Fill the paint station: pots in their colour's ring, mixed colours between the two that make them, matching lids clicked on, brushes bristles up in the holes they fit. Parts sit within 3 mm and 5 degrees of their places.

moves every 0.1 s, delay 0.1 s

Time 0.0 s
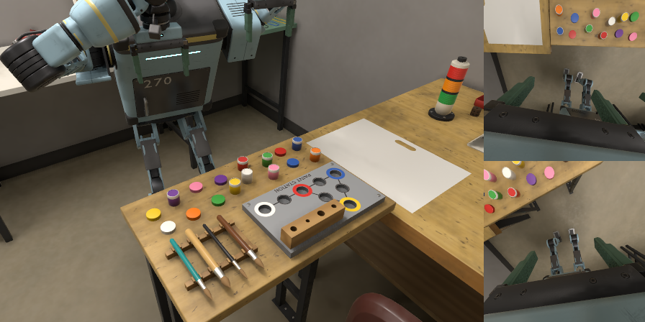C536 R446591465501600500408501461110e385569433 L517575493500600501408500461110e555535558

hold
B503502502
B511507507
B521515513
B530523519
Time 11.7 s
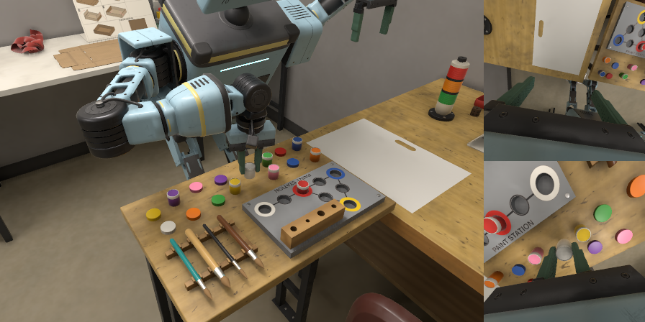C536 R503637426500600500403500476028e432588397 L586575495500600500417500444110e604542567

R514497457
R513498459
R511498467
R508499476
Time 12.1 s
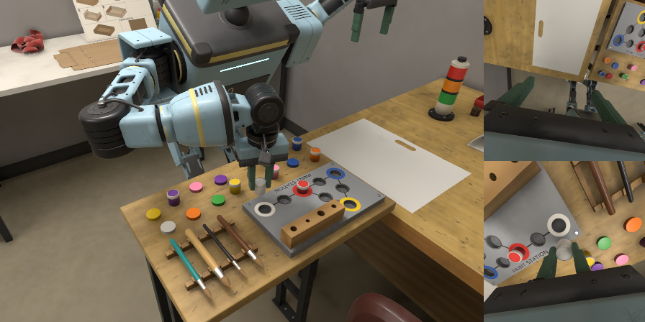C536 R509635406500600501403500476028e434588397 L586575495500600500417500444110e604542567

R505499487499500500500e504495500
hold
hold
hold
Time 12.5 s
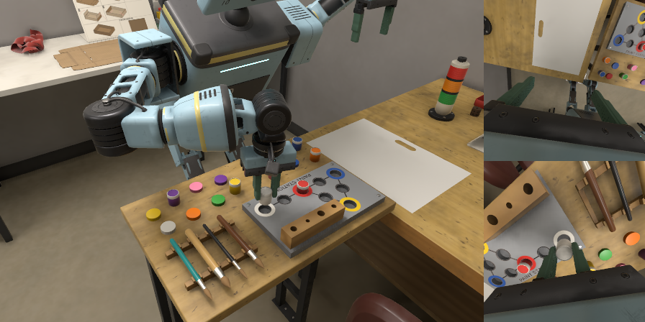C536 R512634399500600500403500476028e436587397 L586575495500600500417500444110e604542566

R500510500
R500519501 L500500500
R499520501
R500515500
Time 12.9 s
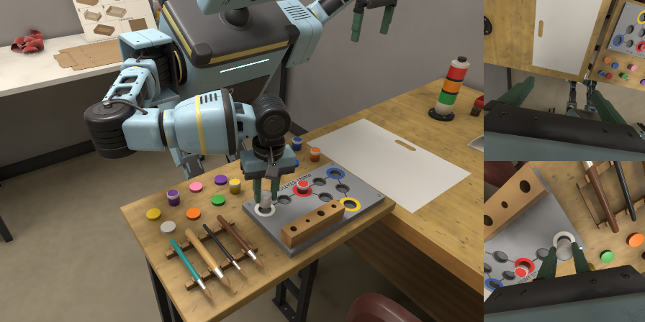C536 R512638399500600500403500476028e435589397 L586575495500600500417500444110e604542566

R500512500
R500510501
R500506500
hold
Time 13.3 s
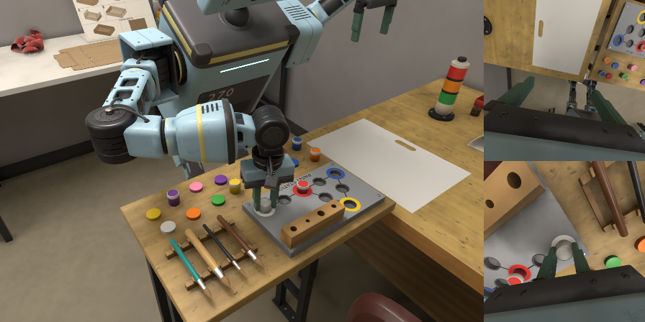C536 R512644399500600500403500476028e435592397 L586575495500600500417500444110e604542566

hold
hold
R499502500500500501512
hold
hold
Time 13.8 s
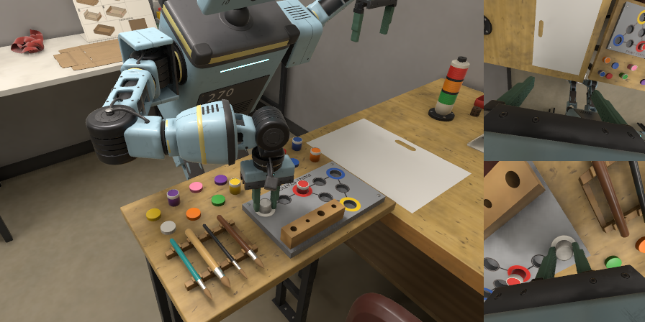C536 R511644399500600500403500476038e435592397 L586575495500600500417500444110e604542566

hold
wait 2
R500484500
R498471503
R487475516
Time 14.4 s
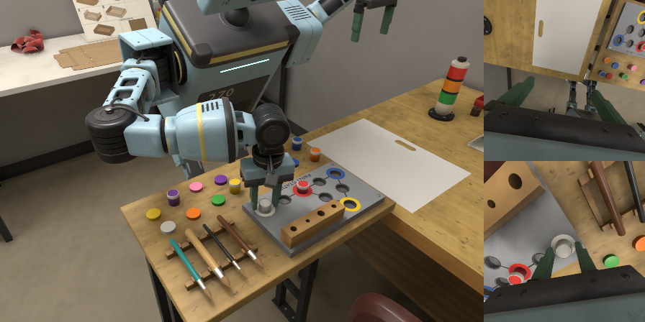C536 R511642399499600500403499476040e435591397 L586575495500600500417500444110e604542566

R474490530500500500504
R467500537
R467506538e471500502
R472507532
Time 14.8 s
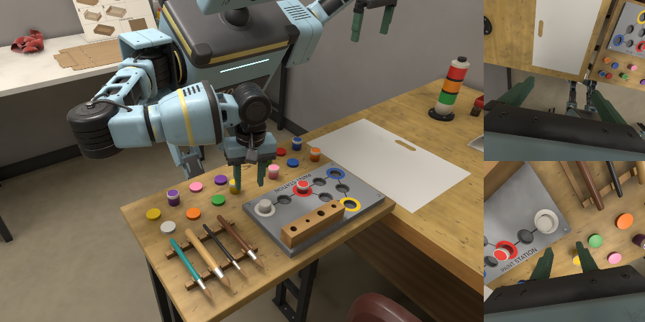C536 R500636412500600499403500476044e427589397 L586575495500600500417500444110e604542566

R480505524501500500500
R490503513
R497501504
hold
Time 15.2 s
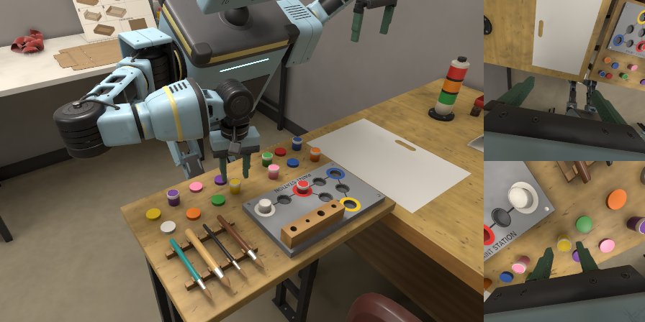C536 R493638420500600500403500476044e420589398 L586575495500600500417500444110e604542567

hold
R500512500
R500522500
R500519500
R500510500
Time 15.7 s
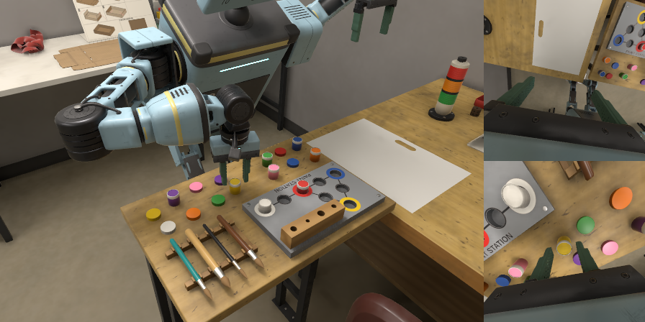C536 R493641420500600500403500476044e420592398 L586575495500600500417500444110e604542567

R500505500
hold
hold
R500499500500500500460
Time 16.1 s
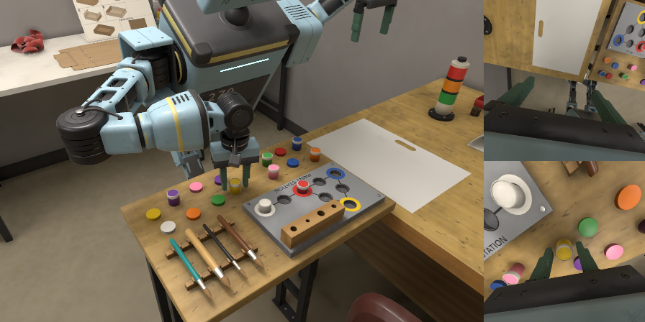C536 R493646420500600500403500476044e420593398 L586575495500600500417500444110e604542567

R500499500500500500460
R500500500500500500460
R500500500500500500471
hold
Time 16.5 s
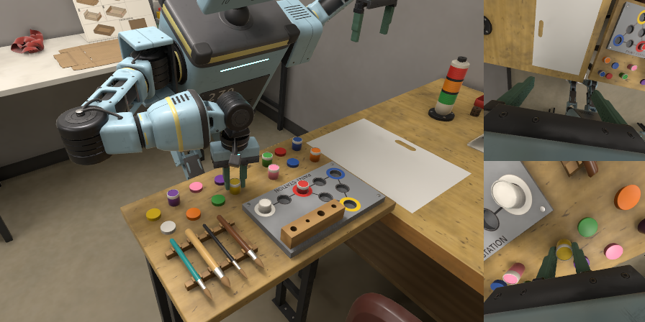C536 R493646420500600500403500476028e420593398 L586575495500600500417500444110e604542567

hold
R500485500
R503470499
R518468496
R535477492e535484497
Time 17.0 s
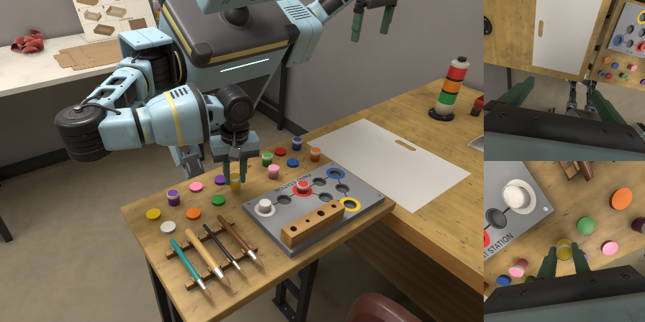C536 R494639420500600500403500476028e421590398 L586575495500600500417500444110e604542567

R546488489
R550495488
R552499488
R553498487
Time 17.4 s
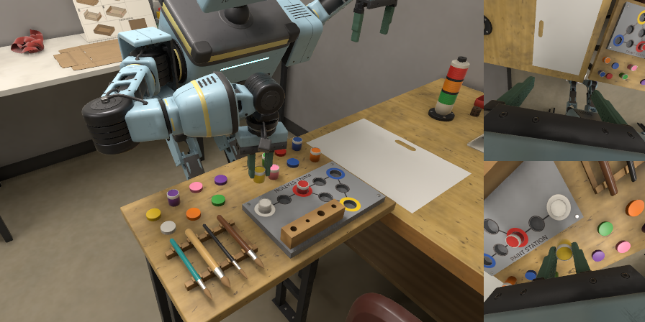C536 R511633416499600501403499476028e438586397 L586575495500600501417500444110e605541567

R552499487
R552499488
R552499488
R552499487
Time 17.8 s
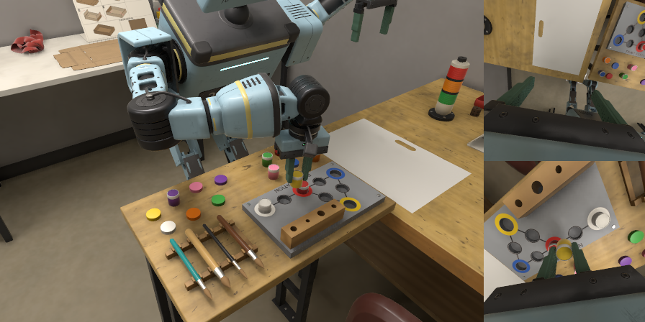C536 R534632410499600501403500476028e459586401 L586575495500600500417500444110e605541567

R552501487
R550503488
R540506491499500500500
R528507493
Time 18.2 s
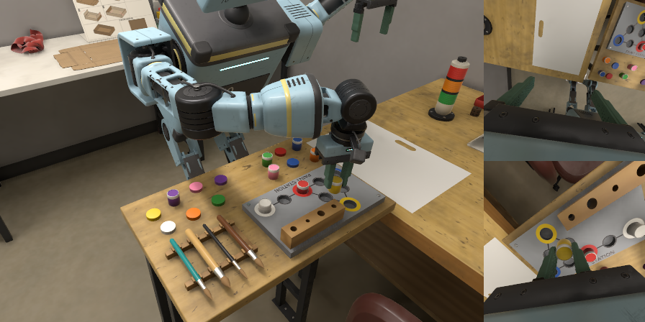C536 R553632405500600501403500476028e480585411 L586575495500600500417500444110e605541567

R515506495
hold
hold
hold
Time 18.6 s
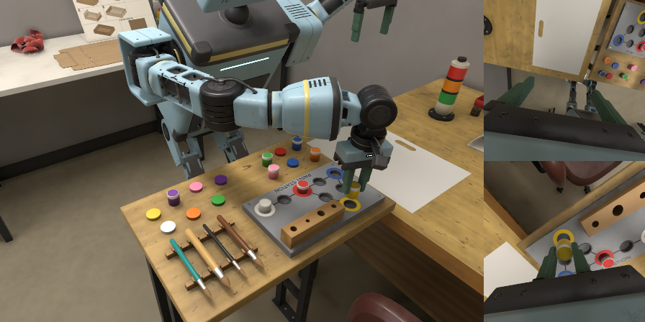C536 R563634403500600500403500476028e489586417 L586575495500600500417500444110e605541567

hold
hold
R501510500
R501520500
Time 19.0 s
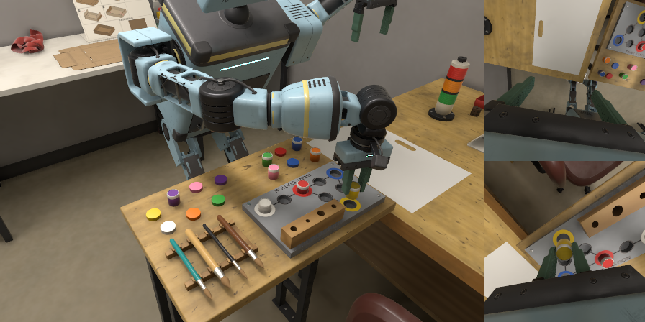C536 R563634403500600500403500476028e488586417 L586575495500600500417500444110e605541567

R501521500
R501515499
R500511500
R500510500
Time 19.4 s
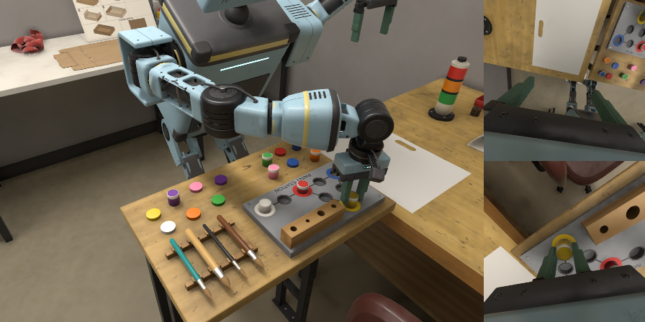C536 R564641403500600500403500476028e489590417 L586575495500600500417500444110e605541567

R500506500
hold
hold
R500502500500500500512
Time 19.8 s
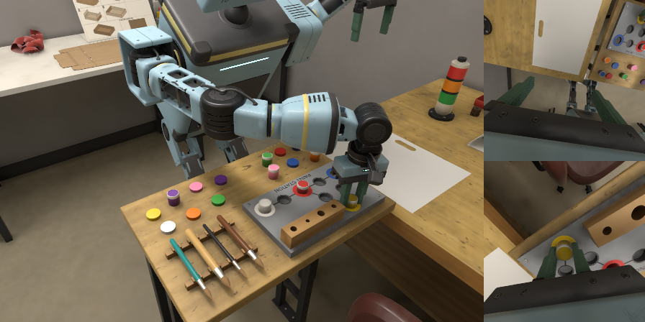C536 R564644403500600500403500476028e489591417 L586575495500600500417500444110e605541567

hold
hold
hold
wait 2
R499486501
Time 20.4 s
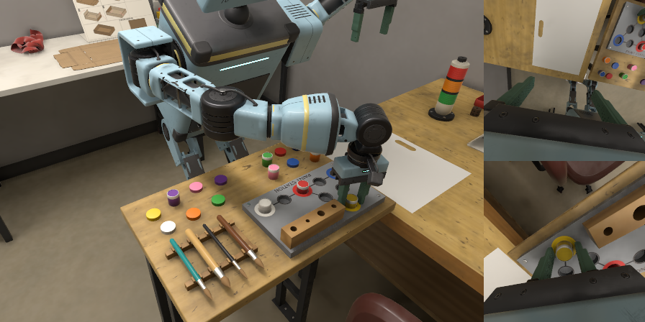C536 R564644403500600500403500476040e489591417 L586575495500600500417500444110e605541567

R498474506500500500504
R493476521
R487488537
R484497545
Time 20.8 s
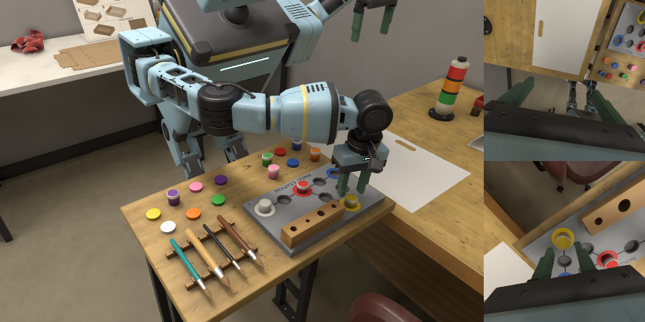C536 R562637407500600500403500476040e486587415 L586575495500600500417500444110e605541567

R483501546
R483503547
R483502548e494498496
R483502548500500500500
